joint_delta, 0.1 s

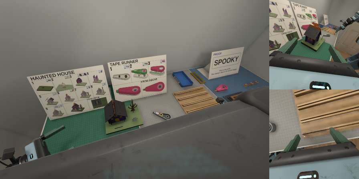R joints 83 108 -124 123 -143 26 -135, 230 -512 49, 45 -1 -90, 0 -100 0, 102. L joints -22 27 18 123 110 -63 101, 286 238 160, 45 -88 -14, -89 -46 -1, 109. Torso joints 511. Base. Camera 95 -21 624, 62 -18 -76, -28 -96 0

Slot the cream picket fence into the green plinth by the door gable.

R532463451470451491556500 L500500501500501500499500 B500500500
